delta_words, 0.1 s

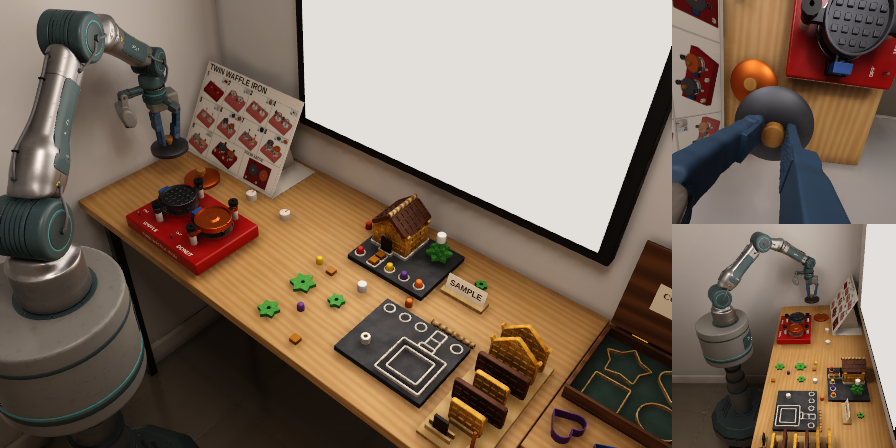R -501 978 1585, 0 100 1, -78 0 -63, 26. Base. Camera 1139, 0 63 77, 100 0 0

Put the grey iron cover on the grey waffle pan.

R right 16 up 4 near 55 tipnear 1 close 14 B500500500
